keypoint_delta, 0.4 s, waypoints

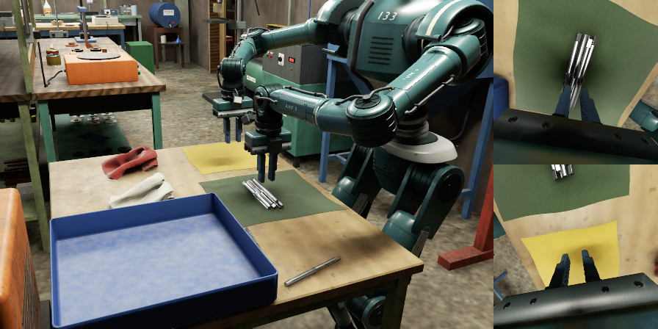R -35 427 1283, 1 100 1, -92 1 -40, 24. L 58 455 1061, -1 100 0, 90 1 43, 19. Base. Camera 518, 1 37 93, 100 -2 0

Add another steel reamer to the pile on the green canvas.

R500500500 L517495414490500513512500485 B500500500
